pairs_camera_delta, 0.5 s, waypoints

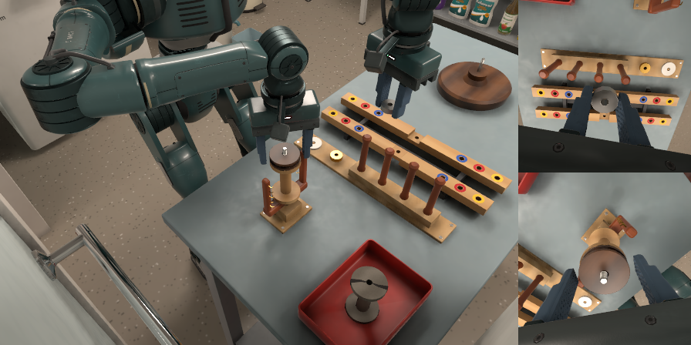R 46 -35 764, 6 65 75, -99 14 -4, 68. L 227 -118 732, 6 66 75, -56 -60 57, 29. Base. Camera 736, -6 -66 -75

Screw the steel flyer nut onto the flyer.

R: position x=-48 y=-35 z=-54 rotation rx=-0.1 ry=+0.0 rz=-0.1 | L: position x=-45 y=+9 z=-5 rotation rx=-0.4 ry=+0.0 rz=+0.0 grip=-14 | base forward=+0 left=+0 turn_left=+0.0
